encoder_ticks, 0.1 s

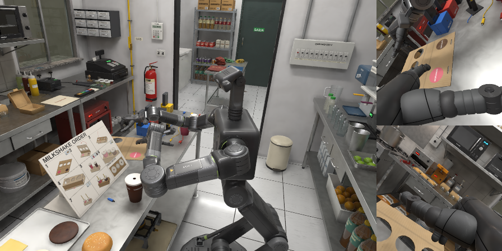R joints 37 49 -23 99 29 -49 30, 623 -357 1003, 52 0 -85, 85 -1 52, 0, tips 99 52 83, 20 41 116, 5 45 116, -10 39 69, -20 38 63. L joints 79 15 -75 105 62 -69 28, 411 -107 991, 2 -2 -100, -49 87 -3, 96, tips 116 7 57, 26 -141 100, 4 -153 102, -17 -145 97, -38 -124 84. Torso joints 304. Base. Camera 221 1055 1709, 0 -91 -42, -100 -1 4
2472,2603,1788,3171,2375,1486,2385,0,99,52,83,20,41,116,5,45,116,-10,39,69,-20,38,63,2942,2223,1190,3248,2755,1259,2362,96,116,7,57,26,-141,100,4,-153,102,-17,-145,97,-38,-124,84,304,0,0,2048

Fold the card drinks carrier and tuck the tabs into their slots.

2473,2529,1767,3055,2311,1594,2368,0,99,52,83,20,41,116,5,45,116,-10,39,69,-21,38,63,2940,2221,1189,3247,2752,1263,2360,96,115,8,57,26,-141,100,4,-153,102,-17,-145,97,-38,-124,84,304,0,0,2048
